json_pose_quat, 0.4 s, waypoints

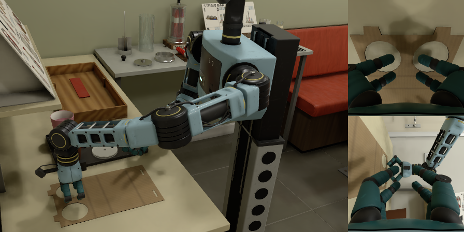R 401 94 120, 67 74 0, 0 0 100, 23, tips 19 -20 131, 19 20 131, -19 20 131, -19 -20 131. L 592 194 16, 0 0 -100, 18 -98 0, 36, tips 19 26 111, 19 -26 111, -19 -26 111, -19 26 111. Base. Camera 544 1107 769, -24 -85 -47, -97 24 5
{"right": {"position": [0.401, 0.094, 0.120], "rotation": [0.254, 0.252, 0.661, 0.660], "gripper": 0.023, "thumb": [0.019, -0.020, 0.131], "index": [0.019, 0.020, 0.131], "middle": [-0.019, 0.020, 0.131], "ring": [-0.019, -0.020, 0.131]}, "left": {"position": [0.592, 0.194, 0.016], "rotation": [0.002, 0.996, 0.091, -0.001], "gripper": 0.036, "thumb": [0.019, 0.026, 0.111], "index": [0.019, -0.026, 0.111], "middle": [-0.019, -0.026, 0.111], "ring": [-0.019, 0.026, 0.111]}, "base": [0.000, 0.000, 0.000]}

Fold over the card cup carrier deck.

{"right": {"position": [0.400, 0.094, 0.120], "gripper": 0.024}, "left": {"position": [0.594, 0.192, -0.014], "gripper": 0.037, "ring": [-0.019, 0.027, 0.111]}}
